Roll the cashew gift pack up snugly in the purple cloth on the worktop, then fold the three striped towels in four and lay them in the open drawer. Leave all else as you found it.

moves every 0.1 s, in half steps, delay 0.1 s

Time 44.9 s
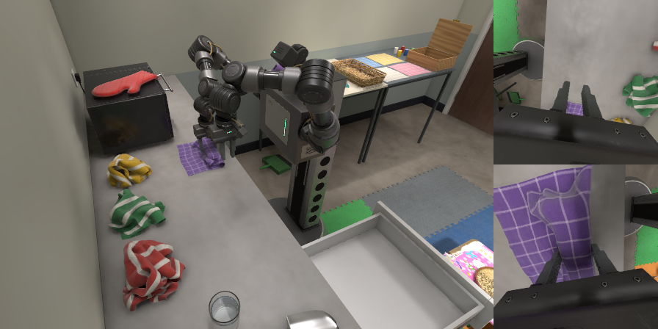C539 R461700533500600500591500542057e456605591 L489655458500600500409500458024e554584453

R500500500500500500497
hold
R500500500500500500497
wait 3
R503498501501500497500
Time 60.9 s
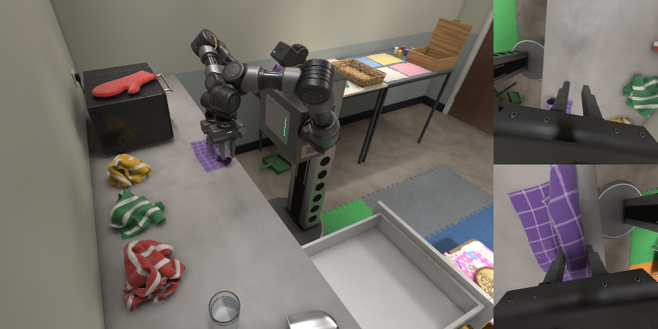C539 R470696537503600502591496542039e459600594 L489655458500600500409500458024e554584453

R501496502510500479500
R503498501511500477497e496510487
R502498499511500477500
R500498500510500479500
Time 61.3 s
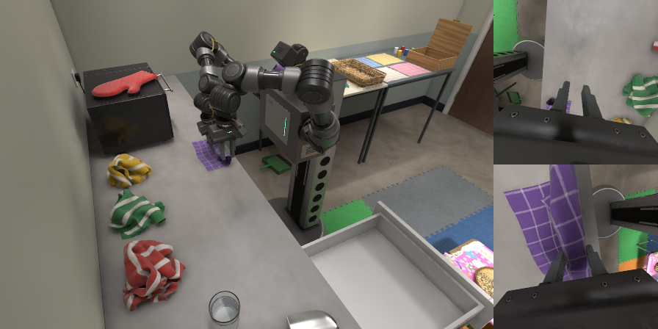C539 R470695537515599507590484541039e458602593 L489655458500600500409500458024e554584453

R500498500510500479500
R501498502509500478500
R501498502511500477500
R501500502512500479500
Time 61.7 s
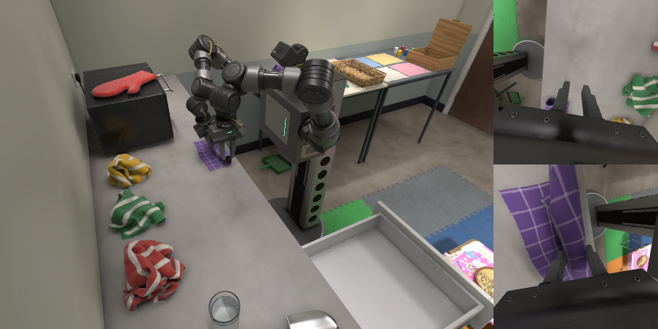C539 R470695537531594514585466539039e457605589 L489655458500600500409500458024e554584453

R502500499512500479500
R502500499509500478500
R502500499509500478500
R501502502512500479500
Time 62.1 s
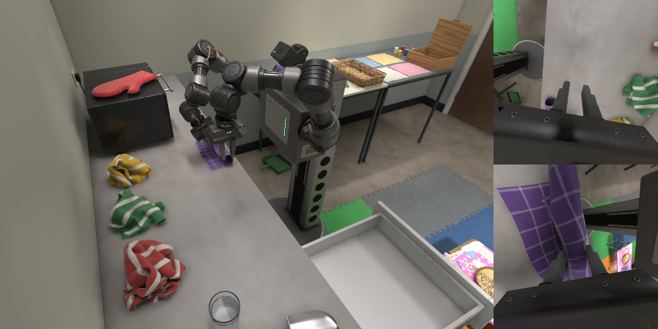C539 R470695537545587521579450536038e456609584 L489655458500600500409500458024e554584453

R501502502512500479500
R500502500510500479500
R500502500509500478500
R497504499511500477500
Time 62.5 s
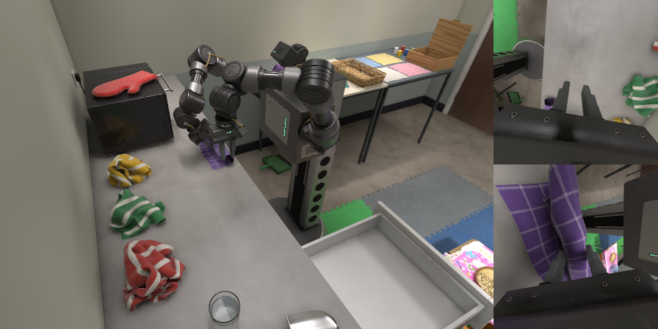C539 R470695537558577527570436532038e457612578 L489655458500600500409500458024e554584453

R495504498511500477500
R494504496509500482500
R495504498508500485500
R497504499505500488500
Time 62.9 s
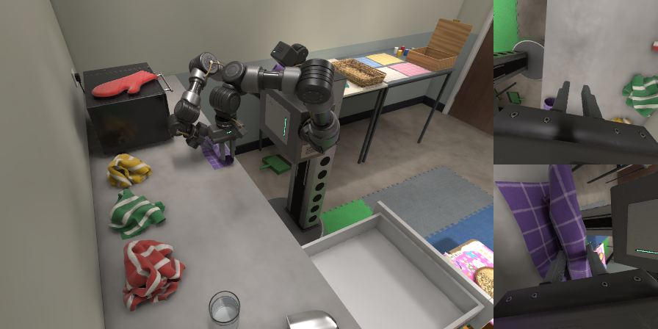C539 R469696537568567531561426528038e459616570 L489655458500600500409500458024e554584453

R498504501505500491500
hold
hold
hold
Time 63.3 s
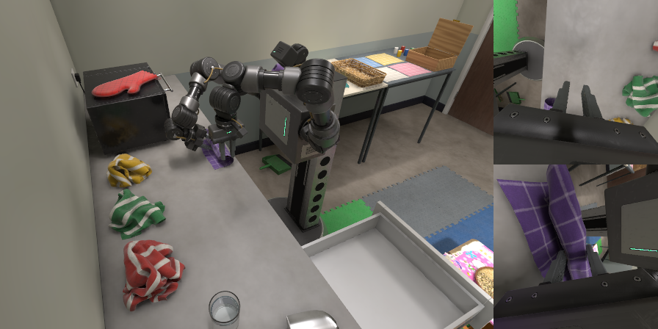C539 R469696537573560534554420525038e460619566 L489655458500600500409500458024e554584453

hold
hold
hold
hold
R500500500500500500500
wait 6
R500500500
R500500500500500500518
hold
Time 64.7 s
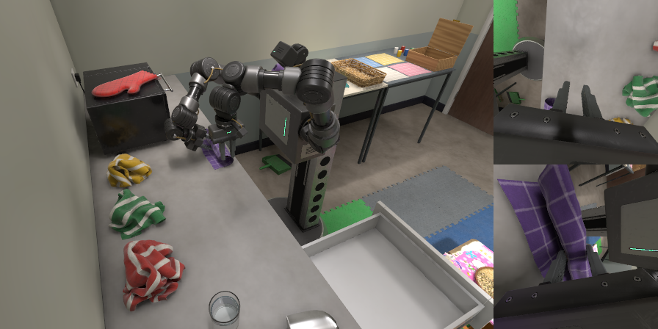C539 R468696537573560534554420525038e460619566 L489655458500600500409500458024e554584453

hold
hold
hold
hold
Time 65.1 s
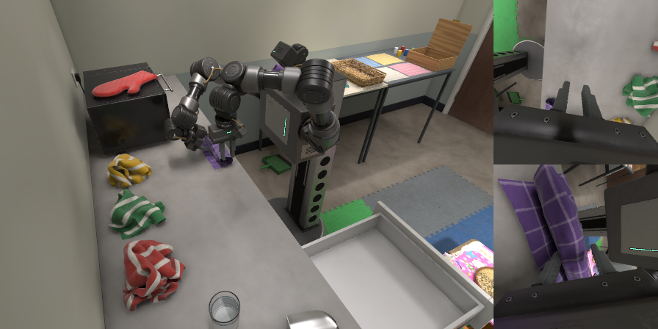C539 R468696537573560534554420525056e460619565 L489655458500600500409500458024e554584453

hold
R495500498499500503500
R491500495498500505500
R486498494496500511500
R485496492494500514500
R485492492490500521500
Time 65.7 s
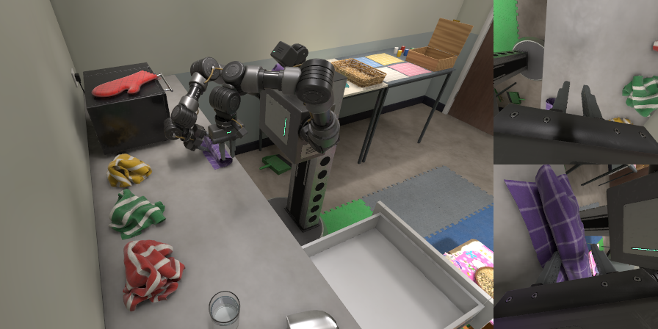C539 R467696536571562533557422526056e461618565 L489655458500600500409500458024e554584453

R487490495488500526500
R490490498487500529500
R495488498486498527500
R496488497486500527500
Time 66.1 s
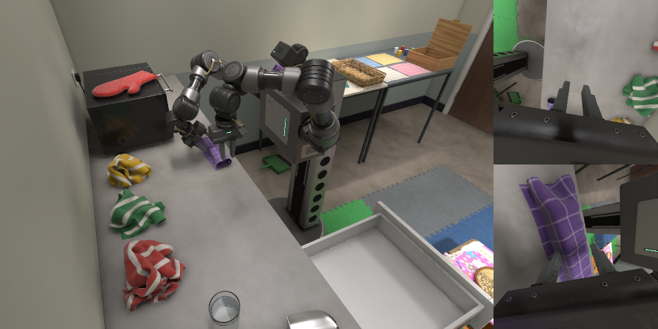C539 R464695535559575528569434531056e461613571 L489655458500600500409500458024e554584453

R497486499486500527500
R497486499487500529500
R500484500487500529500
R503486501487500529500
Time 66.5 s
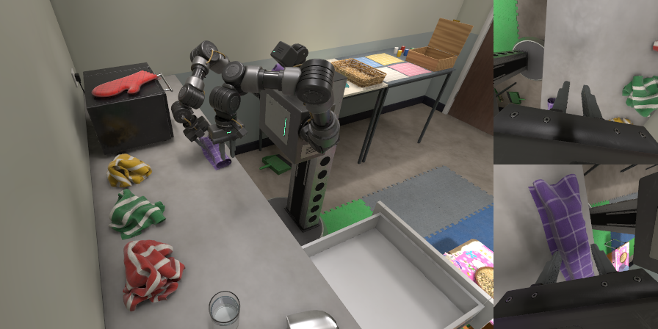C539 R463692534544587521579451537056e460606580 L489655458500600500409500458024e554584453

R506488504486500527500
R509488505486500527500
R510488506486500527500
R509490505487500529500
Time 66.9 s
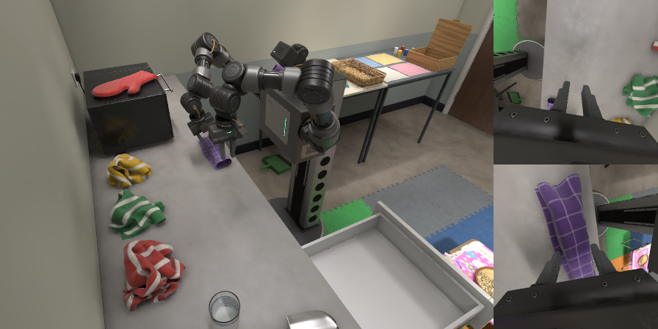C539 R465690535526596512587471540056e461601589 L489655458500600500409500458024e554584453

R509494505487500529500
R508496503489500523500
R505498502491500518500
R503500501494500514500
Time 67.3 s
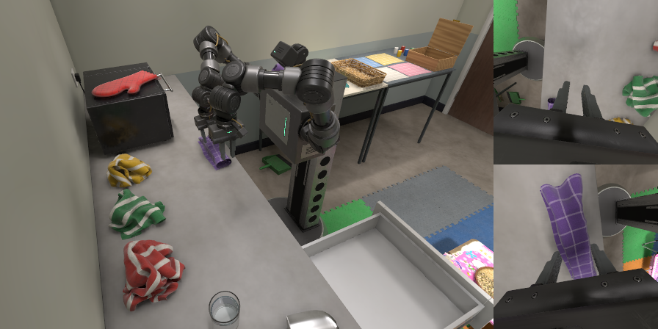C539 R466688536508600504590491542056e463596594 L489655458500600500409500458024e554584453

R503500501496500511500
hold
R503500501499500503500
R501500502
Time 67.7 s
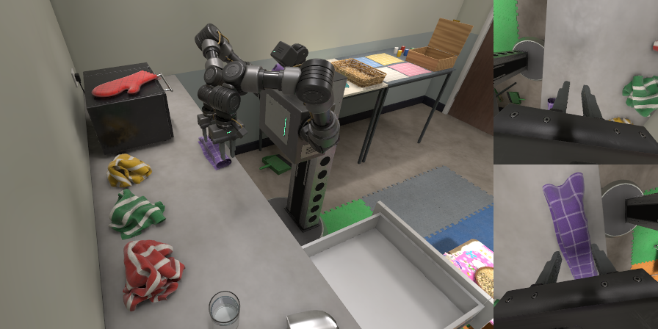C539 R467688536500600501591500542056e464594595 L489655458500600500409500458024e554584453

hold
hold
R500508500500500500520
R500516500
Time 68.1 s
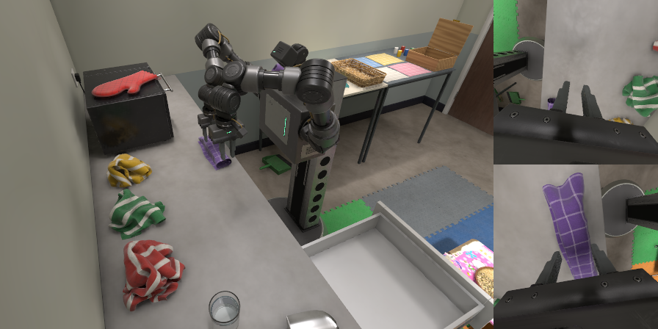C539 R467688536500600501591500542056e464594595 L489655458500600500409500458024e554584453

R500526500
R500534500
R500538500
R500536500
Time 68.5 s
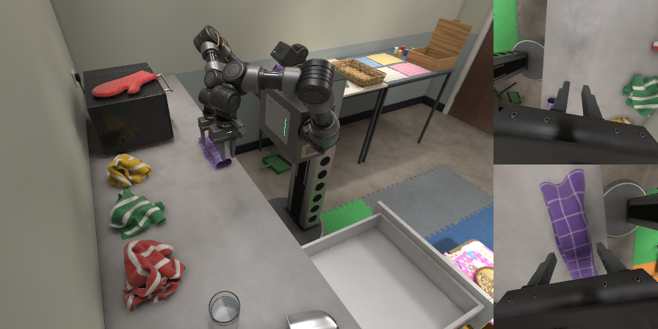C539 R467693536500600501591500542076e462597594 L489655458500600500409500458024e554584453

R500530500
R500522500
R498512501
hold
